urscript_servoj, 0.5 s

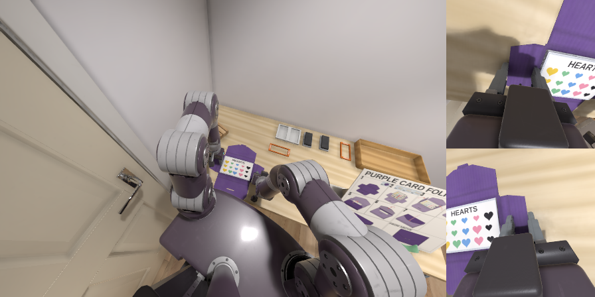R joints -46 20 76 78 29 -35 1, 381 53 800, 60 22 -77, 28 -96 -5, 31. L joints 26 13 71 85 11 10 -19, 320 307 794, 2 -3 -100, 29 -96 3, 51. Torso joints 718. Base. Camera -1 41 1580, 44 30 -84, 56 -83 0
servoj([-0.7992, 0.3508, 1.3300, 1.3689, 0.5053, -0.6111, 0.0145]) # right
rq_move(172) # right
servoj([0.4526, 0.2244, 1.2475, 1.4788, 0.1837, 0.1828, -0.3378]) # left
rq_move(117) # left
set_torso([0.718])
set_base([0.000, 0.000, 0.0000])

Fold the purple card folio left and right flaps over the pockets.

servoj([-0.7940, 0.3337, 1.3309, 1.3788, 0.4930, -0.6067, 0.0212]) # right
rq_move(175) # right
servoj([0.4576, 0.2074, 1.2472, 1.4853, 0.1949, 0.1968, -0.3527]) # left
rq_move(119) # left
set_base([0.000, 0.000, 0.0001])
